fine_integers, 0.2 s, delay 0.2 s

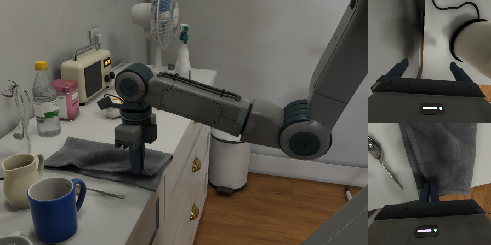R 529 -329 829, 0 -1 -100, -18 -98 1, 4. L 685 464 958, 0 0 -100, 0 -100 0, 110. Camera 274 368 1266, 19 -90 -40, -98 -22 3
52901,-32944,82934,31175,-2832,-2,447,68502,46421,95777,-31412,3,35,11000

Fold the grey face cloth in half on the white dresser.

51130,-31519,83162,31367,-1380,-37,0,68464,46442,95800,-31408,1,16,11000
